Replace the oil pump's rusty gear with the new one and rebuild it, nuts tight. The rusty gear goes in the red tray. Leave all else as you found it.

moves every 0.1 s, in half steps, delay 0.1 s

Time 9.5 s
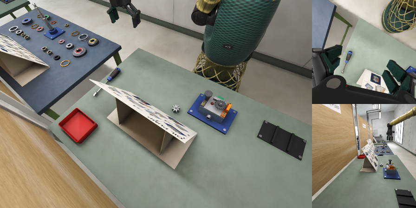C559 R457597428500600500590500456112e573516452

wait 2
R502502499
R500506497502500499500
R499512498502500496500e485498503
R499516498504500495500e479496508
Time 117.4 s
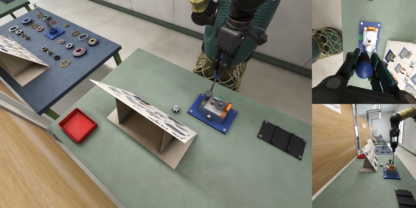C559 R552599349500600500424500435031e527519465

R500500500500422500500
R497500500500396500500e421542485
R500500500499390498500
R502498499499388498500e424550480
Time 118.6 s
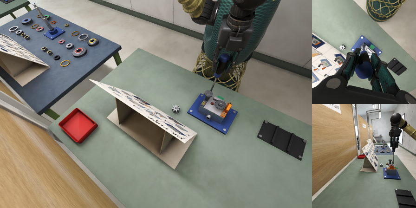C559 R552599349500600499599500483031e492544453

R500500500500390500500e469548473
R500500500500390500500
R500500500500388500500e474546474
R502500499500388500500e476548473
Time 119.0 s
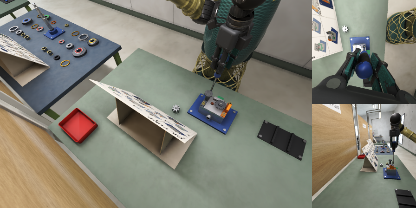C559 R552599349501600500579500562031e485555448

R502500499498390501500
R502500499500392500500e482542478
R500500500500392500500
R500500500500394500500e482544478
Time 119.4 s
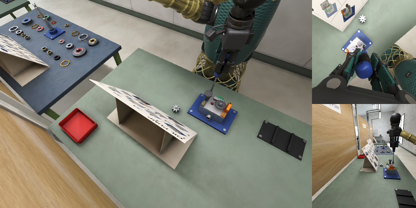C559 R552599349500600500508500600031e481564443

R501500502500394500500
R502500499500394500500e488540479
R502500499500394500500
R500500500500396500500e490538480
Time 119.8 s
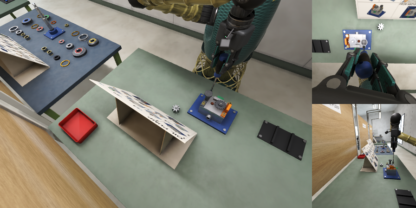C559 R552599349500600500434500575031e478573438

R501500502500394500500
R500500500500394500500e493536480
R500500500500394500500e495538476
R500500500501396502500
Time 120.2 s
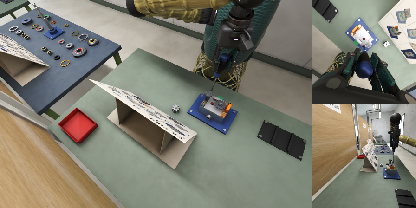C559 R552599349500600499400500505031e476580434

R500500500500396503500e498534480
R500500500500404503500
R499500498501442502500
hold
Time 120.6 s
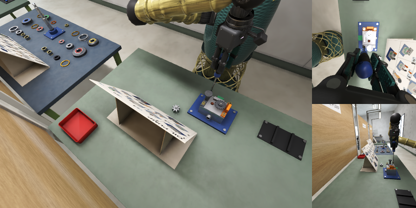C559 R552599349501600500422501438031e476588430

hold
hold
R500500500498500501511
hold
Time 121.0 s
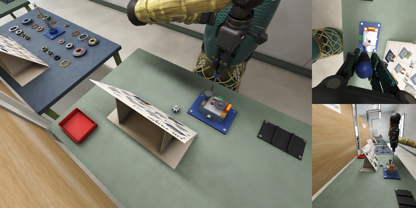C559 R552599349501600500424501435031e476588429

hold
R502500499
R502500499501510502500
R500500500500548500500e502490506
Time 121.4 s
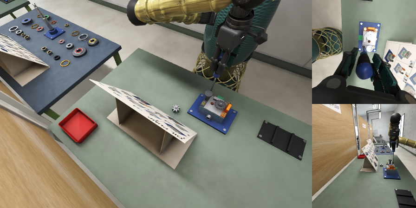C559 R552599349500600500423500436042e476588429

R501500502500586500500
R501498502500602500500e501470519
R503496500500604500500
R502500499499606498500e502468520
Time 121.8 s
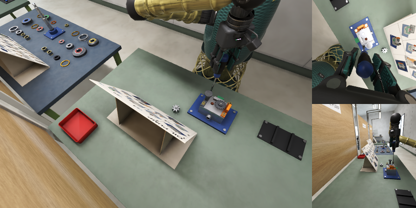C559 R552599349500600500400500493042e476583432

R500500500499606498500
R498500501500604500500e504468519
R500498500500604500500
R502500499499604498500e507466520
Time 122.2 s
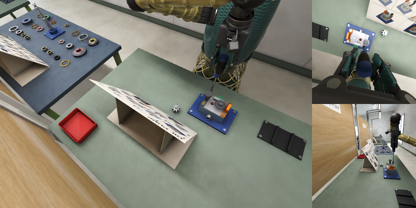C559 R552599349500600500425500566042e477576436

R501498502499606498500e510466520
R500500500500606500500e512464521
R502498499500608500500e515462521
R503498500500610500500
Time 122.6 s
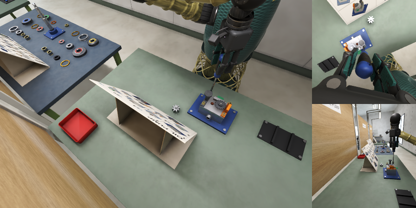C559 R552599349500600500496500600042e479568441

R501498502500610500500e516458523
R500498500500610500500
R500500500499610498500e519460523
R501500502500610500500
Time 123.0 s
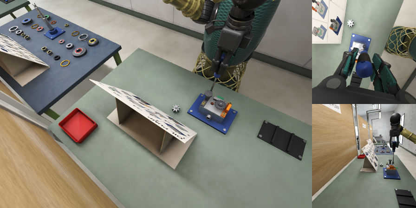C559 R552599349500600500571500570042e483558446

R501500502500610500500e526458523
R502498499500610500500
R502500499500610500500e531456522
R500498500500610500500
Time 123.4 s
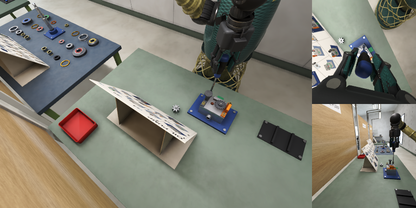C559 R552599349500600500600500494042e489549451

R500500500500610500500e536454523
R500498500498610501500e539456524
R500500500498610501500
R503500500500610500500e551452523
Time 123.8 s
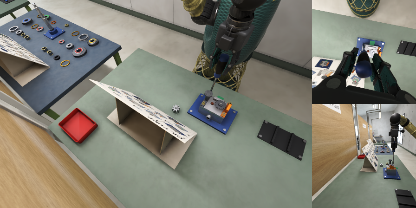C559 R552599349500600500563500422042e497539456

R503498500500610500500
R500500500500610500500e560454521
R500498500500610500500e561456520
R500498500500610500500e568456520
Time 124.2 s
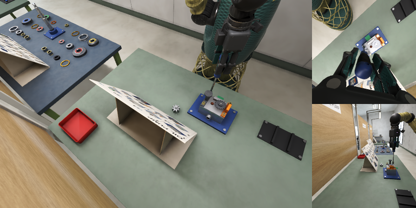C559 R552599349500600500485500401042e509528461

R502500499498610501500e574458518
R503500500498582501500
R501498502500536500500
R497500500500508500500
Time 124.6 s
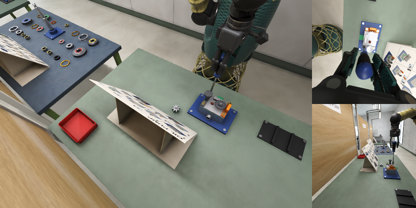C559 R553599349500600500426500432042e524520464

hold
R503500500
R503498500500498500460
R500500500500500500460
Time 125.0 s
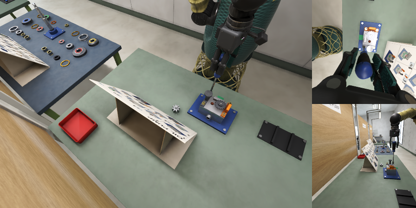C559 R552599349500600500426500433042e525520464

R500500500500500500460
R503500500500500500468
R503500500500490500500
R500500500500452500500e461518494
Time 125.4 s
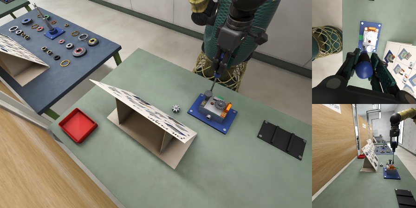C559 R552599349500600500426500432031e525520464

R500500500500412500500
R497500500502396499500e424544483
R500500500500394500500
R500500500500396500500e432548480
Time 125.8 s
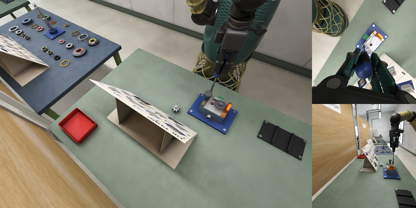C559 R552599349500600500481500402031e514525462

R502500499500396500500
R499500498500394497500e440550479
R500500500500394497500e443552479
R500500500500394500500
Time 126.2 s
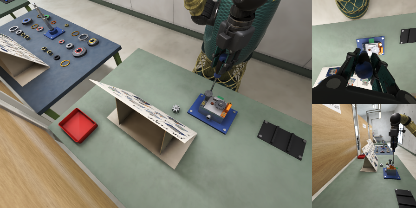C559 R552599349500600500557500418030e501535458

R501500502500394500500e455548478
R501500502500394500500
R500500500502394499500e461548476
R500500500502396499500
